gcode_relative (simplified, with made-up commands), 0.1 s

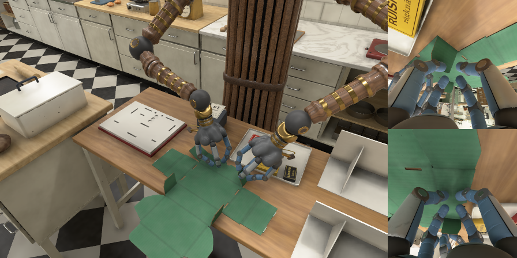R 598 25 27, 16 34 -93, -54 82 21, 30, tips 0 -24 179, 23 0 178, 0 25 179, -25 0 179. L 656 158 77, 23 -48 -85, 28 87 -41, 30, tips 0 24 179, 28 -5 180, 0 -25 179, -24 0 179. Base. Camera 1333 276 863, -69 -33 -65, -41 91 -3

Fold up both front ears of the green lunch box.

T1 G91 G1 X0.0 Y0.0 Z0.0 A0.0 B0.0 C0.0 S40.1
T1 M100 (index) 1.0 0.0 0.0
T2 G91 G1 X-2.6 Y-10.3 Z-11.3 A0.0 B0.0 C0.0 S29.7
T2 M100 (index) -0.8 1.4 -0.1
